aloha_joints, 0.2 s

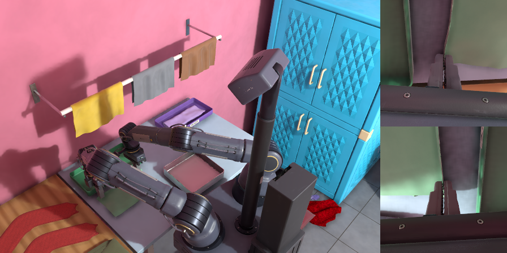R joints -44 93 -59 45 -131 -78 99, 554 79 31, -17 0 -99, 98 2 -17, 2. L joints 19 60 17 69 -40 65 -75, 552 284 29, -17 0 -98, -98 -2 17, 2. Torso joints 511. Base. Camera -489 762 1351, 55 -53 -65, -69 -73 2
[0.331, 1.054, 0.290, 1.202, -0.697, 1.142, -1.312, 0.02, -0.765, 1.621, -1.025, 0.789, -2.285, -1.363, 1.724, 0.02, 0.511, 0.000, 0.000, 0.000]

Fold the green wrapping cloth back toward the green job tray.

[0.334, 1.066, 0.292, 1.188, -0.694, 1.145, -1.319, 0.03, -0.761, 1.628, -1.025, 0.786, -2.283, -1.356, 1.724, 0.02, 0.511, 0.000, 0.000, 0.000]
